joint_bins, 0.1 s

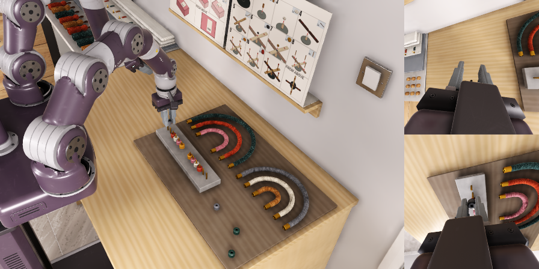R joints -35 52 23 67 0 38 -55, 457 90 97, 0 0 -100, 100 1 0, 18. L joints 15 19 34 118 0 -34 -34, 483 300 203, 67 18 -72, -18 -90 -39, 36. Torso joints 762. Base. Camera 36 -864 973, 37 64 -67, 86 -51 0

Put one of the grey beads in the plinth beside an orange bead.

128 132 128 125 128 127 128 33 128 128 128 128 128 128 128 97 128 128 128 128
